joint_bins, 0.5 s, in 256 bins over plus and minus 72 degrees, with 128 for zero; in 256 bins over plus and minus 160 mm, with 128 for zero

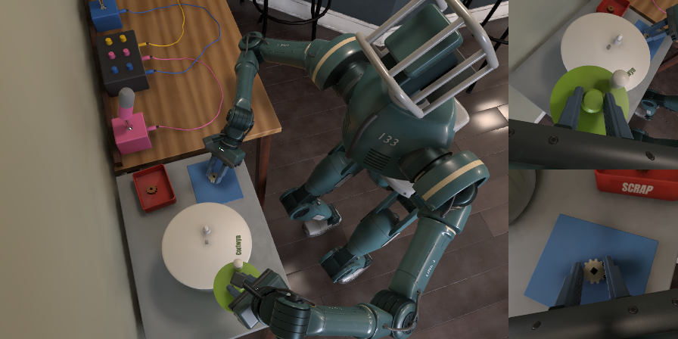R joints 41 60 -54 125 -135 67 40, 467 -209 23, 56 20 -81, 34 -94 0, 29. L joints 70 31 -32 76 -95 99 -39, 575 164 225, 16 -62 -77, -97 -24 0, 29. Torso joints 312. Base. Camera 666 362 1121, -25 -42 -87, -87 49 2

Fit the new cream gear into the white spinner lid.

131 128 130 130 132 131 128 0 128 128 128 128 128 128 128 1 128 128 128 128
